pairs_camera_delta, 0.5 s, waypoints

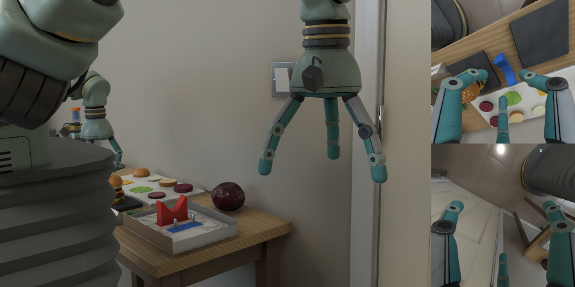R 146 25 618, 3 98 17, -61 -12 78, 142, tips 0 -82 147, 71 41 147, -71 41 147. L -338 74 1341, 3 98 17, -71 -10 70, 62, tips 0 39 146, 33 -19 146, -33 -20 146. Base. Camera 386, -3 -98 -17

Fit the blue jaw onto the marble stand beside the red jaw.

R: position x=+0 y=+0 z=+0 rotation rx=+0.1 ry=+0.0 rz=+0.0 | L: position x=+0 y=+37 z=+6 grip=-12 thumb thumb_x=+0 thumb_y=-7 thumb_z=+0 index index_x=-5 index_y=+3 index_z=+0 middle middle_x=+6 middle_y=+4 middle_z=+0 | base forward=+0 left=+0 turn_left=+0.0
